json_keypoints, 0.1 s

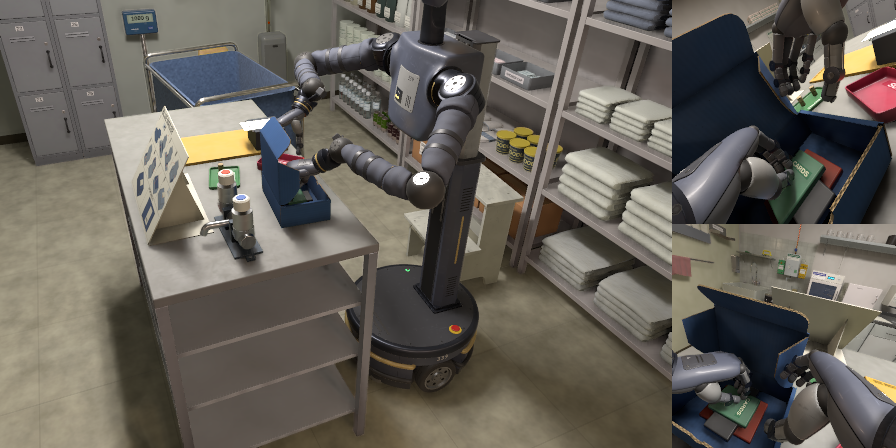R 492 -48 988, 14 47 -87, 98 3 17, 61, tips 15 8 124, 21 82 125, 4 86 125, -12 86 122, -27 85 110. L 507 44 903, 20 -21 -96, -86 44 -27, 0, tips 17 -42 123, 21 -57 125, 4 -57 125, -13 -58 122, -28 -60 109. Base. Camera 942 1464 1748, -32 -77 -55, -93 37 2
{"right": {"points": [475.8, -105.0, 1092.7, 452.7, -49.3, 981.4, 532.2, -46.8, 995.5], "thumb": [15.2, 8.2, 124.4], "index": [21.1, 82.1, 125.0], "middle": [3.9, 85.7, 125.3], "ring": [-12.4, 86.0, 121.9], "little": [-26.6, 85.1, 110.3]}, "left": {"points": [483.3, 68.9, 1018.3, 498.4, 48.2, 900.6, 515.5, 39.4, 906.1], "thumb": [16.8, -42.3, 123.2], "index": [20.7, -56.6, 125.0], "middle": [4.1, -57.1, 124.8], "ring": [-12.6, -57.7, 121.9], "little": [-27.7, -59.8, 109.3]}, "base": [0.0, 0.0, 0.000]}

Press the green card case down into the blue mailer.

{"right": {"points": [472.9, -139.6, 1086.1, 443.5, -80.9, 977.7, 522.8, -71.4, 991.7], "thumb": [15.3, 8.1, 124.4], "index": [21.9, 82.4, 125.1], "middle": [3.9, 85.6, 125.2], "ring": [-12.5, 85.9, 121.9], "little": [-27.1, 88.0, 108.9]}, "left": {"points": [483.1, 68.9, 1009.3, 489.0, 53.3, 888.9, 522.4, 36.3, 899.0], "thumb": [12.8, -22.3, 126.2], "index": [20.7, -56.4, 125.0], "middle": [4.1, -57.2, 124.8], "ring": [-12.6, -57.6, 121.9], "little": [-27.6, -59.7, 109.3]}}
